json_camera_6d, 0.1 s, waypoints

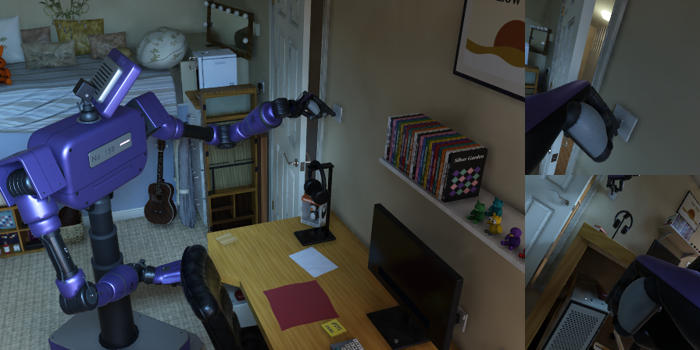R -335 559 2656, 62 61 50, 77 -59 -24, 0, tips 37 77 140, 31 82 217, 11 76 130, -17 70 116, -39 68 104. L 363 -319 2718, 86 40 31, -1 63 -77, 0, tips 37 -77 140, 30 -83 218, 11 -76 130, -18 -70 116, -39 -68 105. Camera 2245, 0 -90 -44
{"right": {"position": [-0.335, 0.559, 2.656], "rotation": [-0.145, -0.536, 0.832, 0.771, -0.588, -0.244], "gripper": 0.000, "thumb": [0.037, 0.077, 0.140], "index": [0.031, 0.082, 0.217], "middle": [0.011, 0.076, 0.130], "ring": [-0.017, 0.070, 0.116], "little": [-0.039, 0.068, 0.104]}, "left": {"position": [0.363, -0.319, 2.718], "rotation": [0.506, -0.664, -0.551, -0.012, 0.633, -0.774], "gripper": 0.000, "thumb": [0.037, -0.077, 0.140], "index": [0.030, -0.083, 0.218], "middle": [0.011, -0.076, 0.130], "ring": [-0.018, -0.070, 0.116], "little": [-0.039, -0.068, 0.105]}}

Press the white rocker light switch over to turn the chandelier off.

{"right": {"position": [-0.335, 0.558, 2.656], "rotation": [-0.146, -0.536, 0.831, 0.771, -0.588, -0.244], "gripper": 0.000, "thumb": [0.037, 0.077, 0.140], "index": [0.030, 0.084, 0.218], "middle": [0.011, 0.076, 0.130], "ring": [-0.017, 0.070, 0.116], "little": [-0.039, 0.068, 0.104]}, "left": {"position": [0.372, -0.321, 2.720], "rotation": [0.498, -0.664, -0.557, -0.027, 0.630, -0.776], "gripper": 0.000, "thumb": [0.037, -0.077, 0.141], "index": [0.030, -0.084, 0.218], "middle": [0.011, -0.076, 0.130], "ring": [-0.018, -0.070, 0.116], "little": [-0.039, -0.068, 0.105]}}
